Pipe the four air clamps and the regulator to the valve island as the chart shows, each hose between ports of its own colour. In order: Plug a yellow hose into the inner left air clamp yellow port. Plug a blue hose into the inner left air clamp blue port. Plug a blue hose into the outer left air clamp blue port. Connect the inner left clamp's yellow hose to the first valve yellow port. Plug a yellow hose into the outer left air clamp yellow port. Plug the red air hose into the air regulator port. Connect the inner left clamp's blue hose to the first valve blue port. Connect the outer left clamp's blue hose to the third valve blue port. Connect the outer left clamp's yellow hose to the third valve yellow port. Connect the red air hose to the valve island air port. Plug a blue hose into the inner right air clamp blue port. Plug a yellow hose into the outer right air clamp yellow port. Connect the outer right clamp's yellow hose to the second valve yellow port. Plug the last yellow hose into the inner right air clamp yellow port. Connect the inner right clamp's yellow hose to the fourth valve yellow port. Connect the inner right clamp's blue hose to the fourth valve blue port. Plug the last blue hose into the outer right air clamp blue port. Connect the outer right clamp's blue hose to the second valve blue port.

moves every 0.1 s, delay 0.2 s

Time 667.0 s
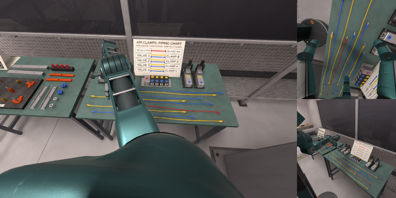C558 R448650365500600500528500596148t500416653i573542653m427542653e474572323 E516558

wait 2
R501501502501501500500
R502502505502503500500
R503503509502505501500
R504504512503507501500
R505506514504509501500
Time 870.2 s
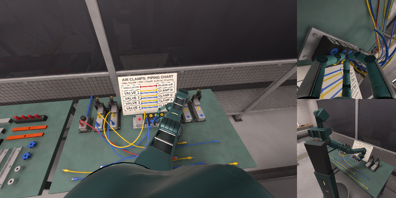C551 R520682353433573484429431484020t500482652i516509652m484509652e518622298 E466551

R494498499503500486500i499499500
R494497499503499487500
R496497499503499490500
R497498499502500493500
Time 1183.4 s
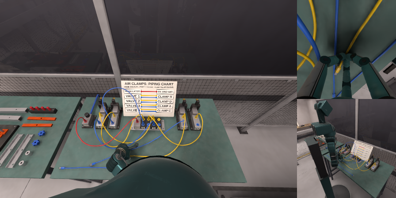C551 R463714298500600504494504400000t500489653i505503653m493504653e511650235 E513551

R501502496
R500501493499499500500
R500501490499498500500
R501501488500497500500
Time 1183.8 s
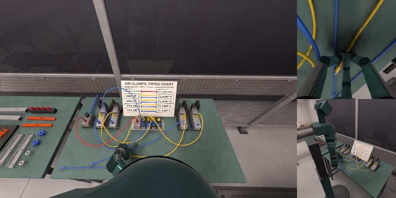C551 R463714297500600504495504400000t500489653i505503653m493504653e512650234 E513551

R501501488500497500500
R500501490500497500500
R500501494
R500501497
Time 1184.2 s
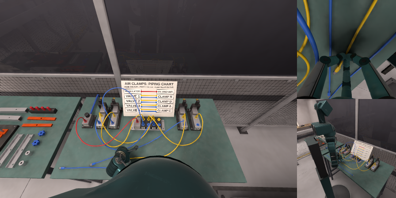C551 R463714293500600504499504400000t500489653i505503653m493504653e515649233 E513551

hold
hold
hold
hold
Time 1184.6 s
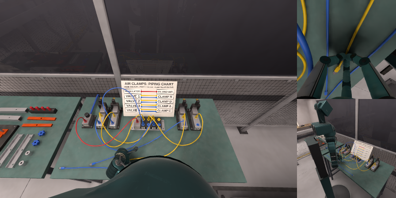C551 R463714292500600504499504400000t500489653i505503653m493504653e515649233 E513551

Rt500508495i491495493m510494493
Rt500500498i502501497m500500497
Rt500492499i511507499m491505499
Rt500490500i514508501m488507500
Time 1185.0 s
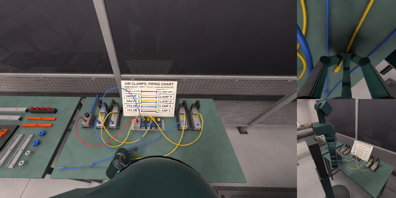C551 R463714292500600504499504400000t500489653i505503652m493504653e515649233 E513551

Rt500489500i514508502m488507501
Rt500495500i507504501m494504501
Rt500499500i503502501
hold
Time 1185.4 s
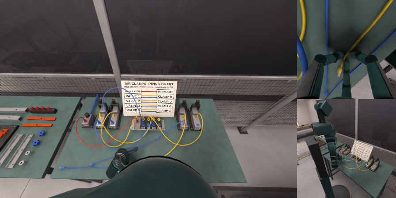C551 R463714292500600504499504400026t500478652i518510652m482510652e515649233 E513551

hold
R500500500
R500498500
R500495500
R500490499
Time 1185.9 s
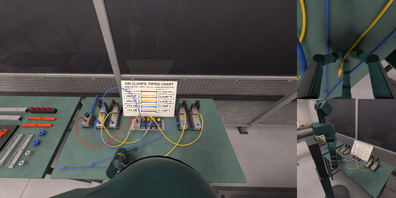C551 R463714292500600504499504400026t500479652i519511653m482511652e515649233 E513551

R501485497
R503481494
R506479490
R506482489
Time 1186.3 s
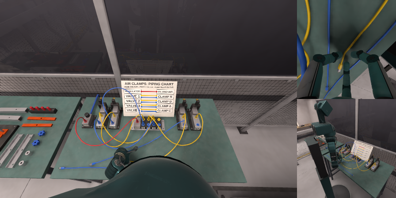C551 R464708290500600504499504400026t500479652i519511653m481511652e517649232 E513551

R504487491
R502493495
hold
R500500500
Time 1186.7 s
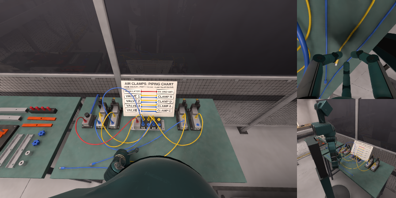C551 R465702287500600504499504400026t500479652i519511653m481511652e520648231 E513551

hold
hold
hold
hold
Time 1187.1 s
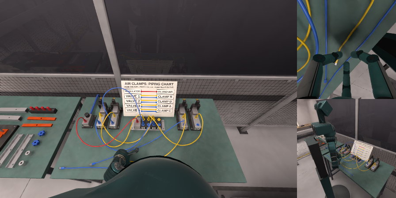C551 R465702287500600504499504400026t500479652i519511653m481511652e520648230 E513551

hold
hold
hold
hold
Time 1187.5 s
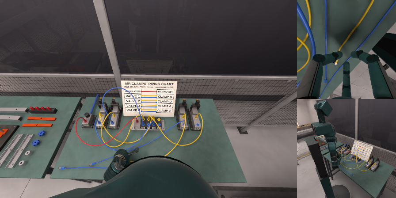C551 R465702287500600504499504400026t500479652i519511653m481511652e520648230 E513551

R499500500498503501500
R498500499496508503500
R496501498494514505500
R495501496492520507500
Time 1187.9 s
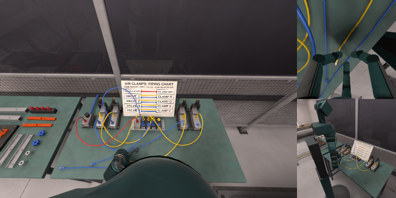C551 R465702286498600501494501400026t500479652i519511653m481511652e519648231 E513551

R494501495490526508500
R492502495488530509500
R491502495487531510500
R492502495487531510500
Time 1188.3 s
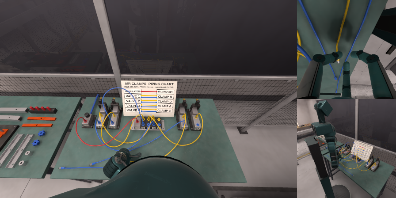C551 R462702284484598490459484410026t500479652i519511653m481511652e515649232 E513551

R492502496486531510500
R491502496486531509500
R490502496486530509500
R491503496486530509500
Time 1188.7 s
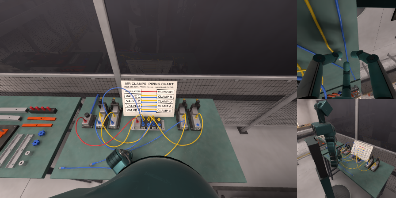C551 R457703282460590483426458448026t500479652i519511653m481511652e511650234 E513551

R491503497486531508500
R491502497485531508500
R491502497485531508500
R492502497485531507500
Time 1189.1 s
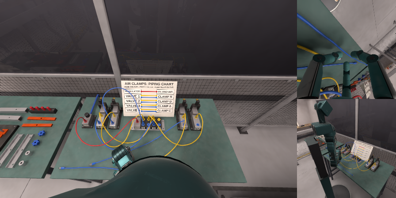C551 R453704281444582487419443490026t500479652i519511653m481511652e509650233 E513551

R492502498484530507500
R492501499483530506500
R493501499483530505500
R493501500482529505500
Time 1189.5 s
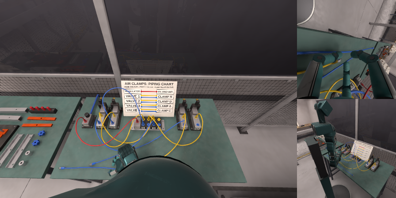C551 R448704280432573499435440546026t500479652i519511653m481511652e509650232 E513551

R494501501481529505500
R495501502480528504500
R497501502479528503500
R497500503478527503500
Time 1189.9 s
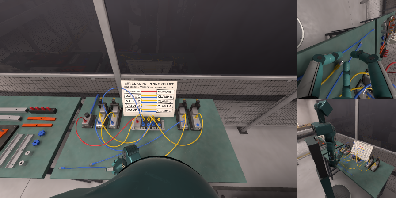C551 R446705280429570508462452579026t500479652i519511653m481511652e509650231 E513551

R499499503477526503500
R501499503476526502500
R503499503475525502500
R504499503475524502500
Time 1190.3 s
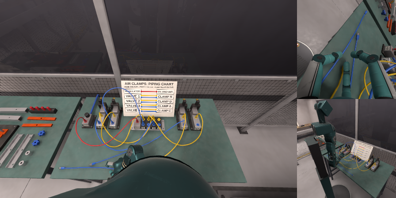C551 R446705282431571512505488599026t500479652i519511653m481511652e507650231 E513551

R506499503475524502500
R508499503475523503500
R510500503474523503500
R511500504473522503500
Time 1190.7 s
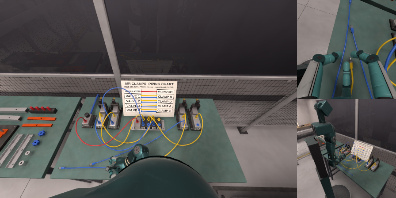C551 R448704283432572510535521591026t500479652i519511653m481511652e506650231 E513551

R513501504472521503500
R515501504472521503500
R516502505472520503500
R516502505472519504500
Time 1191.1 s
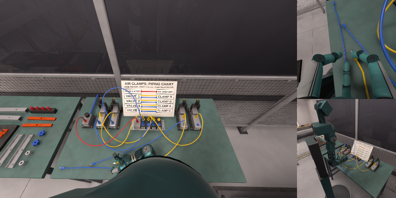C551 R454704284430572502559556559026t500479652i519511653m481511652e503650232 E513551

R515502505475517504500
R514502505479515503500
R510502504485511502500
R506501502490506501500
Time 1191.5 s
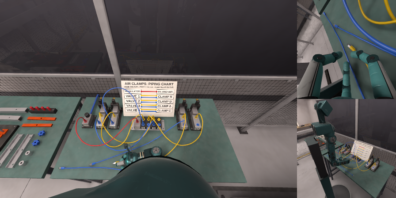C551 R461705287425566494565575514026t500479652i519511653m481511652e502650235 E513551

R503501501495503501500
R501500501499501500500
R500500500
hold
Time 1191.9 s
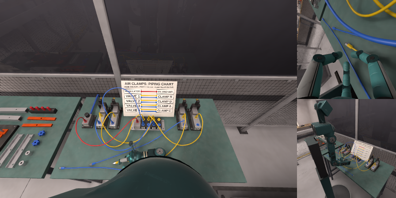C551 R462705287424564493564577506026t500479652i519511653m481511652e502650236 E513551

hold
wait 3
R495502502500498501500
R490504504500497501500
R482507507499495502500
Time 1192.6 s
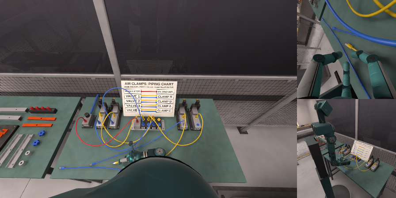C551 R461706287424564492564577507026t500479652i519511653m481511652e502650237 E513551

R478509509499493502500
R481510507499494502500
R487510505500496502500
R494509502
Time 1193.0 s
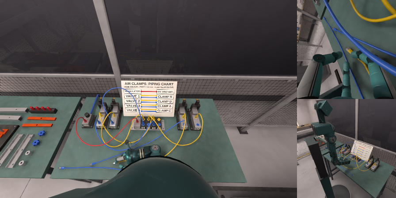C551 R454709290423562485561578512026t500479652i519511653m481511652e504650246 E513551

R498509500
R500507500
R500505500
R501503500i499500500
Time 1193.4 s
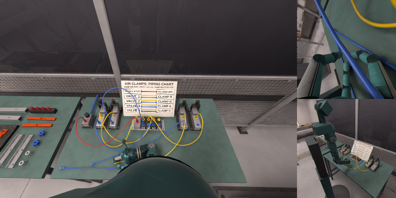C551 R451713291423561483560579513026t500479652i519511653m481511652e504650251 E513551

hold
Ri501501500
hold
Ri502501501m498501501
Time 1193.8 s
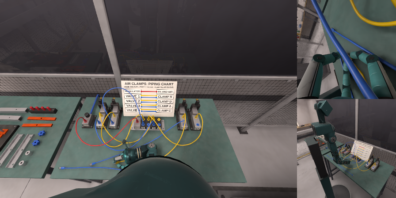C551 R451713291422561484560579513024t500479652i517510652m483510652e504650252 E513551

hold
Rm497502502
Ri503502501
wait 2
R499503500t500504500i498499501m503498501
R498503500i497498501
Rt500504500m503498500
Rt500504500i497498500m504498500
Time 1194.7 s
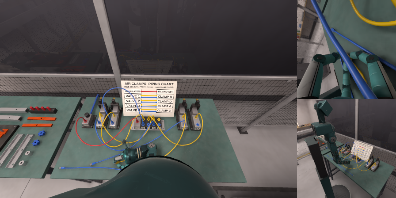C551 R451713291423561484560579513017t500482652i514508652m486508652e504650252 E513551

Rt500504500i501500500m499500500
Rt500504500
R499499499t500504500
R500497499t500504500
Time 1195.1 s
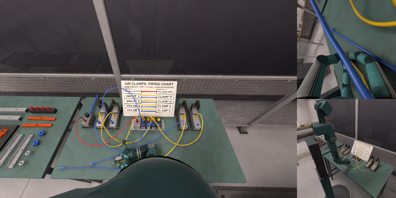C551 R451713291423561484560579513013t500486652i513508652m487507652e504650252 E513551

R500493499t500504500
R500489497t500505500
R500484493t500504500
R500482491t500505500
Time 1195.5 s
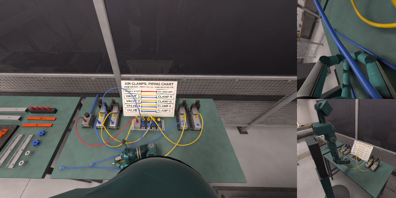C551 R451711290423562484560579513011t500491652i514508652m486508652e504650248 E513551

R500485492t500506496i491495495m510494495
R500489495t500501500i499499500m501499500
R500494498t500500501i498499501m503498501
Ri500500502
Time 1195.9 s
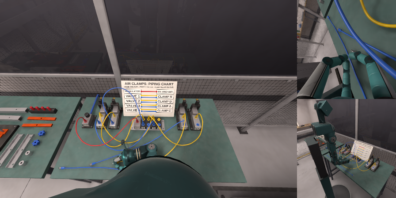C551 R451704287423562484560579513002t500496651i511506650m490506651e503650241 E513551

Ri498499501m503498501
R500500500i496498500m505497500
Ri496498500m505497499
Ri495497500m506496499
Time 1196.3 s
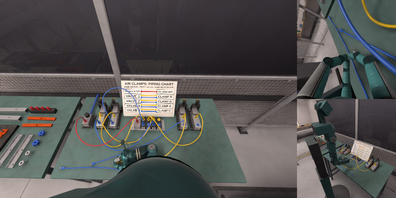C551 R451704287423561484560579513003t500495653i511506653m490506653e503650241 E513551

Ri495497500
Ri494497499
Rt500505497i495497496m507496496
Rt500505498i495497497
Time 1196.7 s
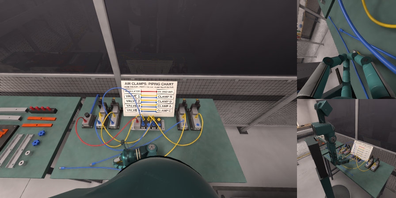C551 R451704287423561484560579513000t500494654i508505654m492505654e503650241 E513551

hold
Rt500505497i495497497m507496496
R499501502t500500498i498499498m503498497
R499502504t500491499i505503499m495503499
R500504507500499501500t500485499i510506499m489506499
R500506508499499502500
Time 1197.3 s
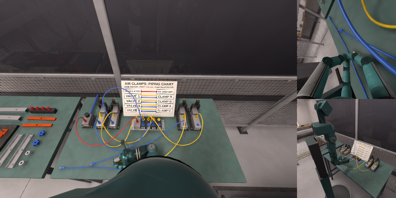C551 R451704288423561484560579513002t500492652i509505652m492505653e504650242 E513551

R499509507t500492500
R499510505500500501500
R500511503
R500512501
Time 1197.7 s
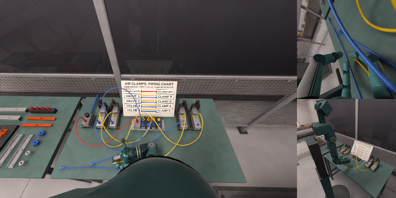C551 R450708290421559482558581513025t500479652i518510652m482510653e504650248 E513551

R500511500
R500510500
R500508500
R500505500
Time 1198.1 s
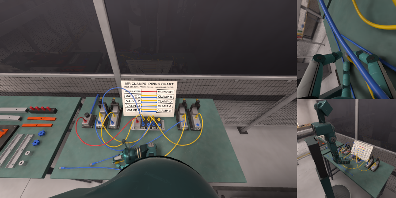C551 R450712291421559483558581513026t500479652i518510652m482511653e504650253 E513551

hold
R500503500i501501501
Rm498501501
Rm497502501
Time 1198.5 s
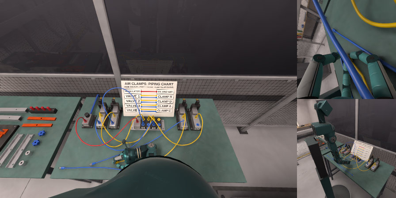C551 R450713291421559483557581513023t500479652i517510652m484509652e504649254 E513551

Ri503501502
Rm496502502
hold
Ri504502502m495503502
Rm495503502
Ri505503502
Rm494503502
Rt500502500i500500501m499501502
Rt500505500i497498501m502499501
R500504500m503499501
R499504500t500505500i496498500m504498500
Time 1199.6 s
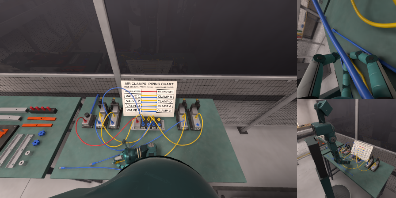C551 R450713291421559483558581513018t500482652i515508652m485509652e504649254 E513551

Rt500505500i501500500m499501501
Rt500505500
Rt500505500
Rt500505500
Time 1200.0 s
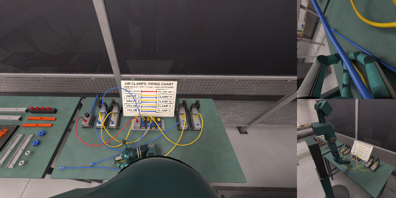C551 R450713291421559483558581513012t500487652i513508652m487508652e504649255 E513551

Rt500505500
Rt500505500
Rt500505497i494497497m505497497
Rt500516490i479488487m521488487
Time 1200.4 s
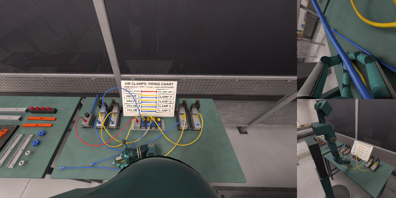C551 R450713291421559483558581513009t500493653i513508652m487508652e504649255 E513551

Rt500525481i467481473m533481473
Rt500526480i464480468m535480468
Rt500523482
R500501499t500521483
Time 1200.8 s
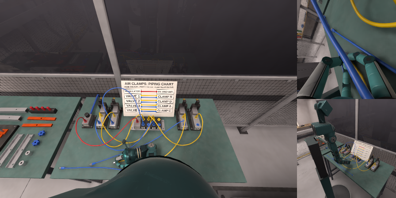C551 R450714291421559483558581513000t500499648i510506650m490506650e504649255 E513551

R500499499t500521484i466481469m534481469
R500496499i466481469m534481469
R500493499
R500490498t500522482i466482469m533482469
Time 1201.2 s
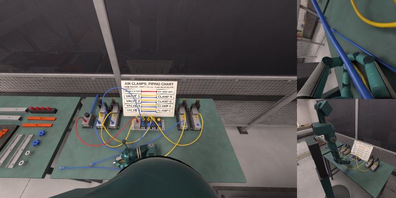C551 R450713291422559483558580513000t500499648i510506650m490506650e504650253 E513551

R500488495i466482469
R500486493m533482470
R500485492t500522483i466482469m533482470
R500488494i466482469m533482470
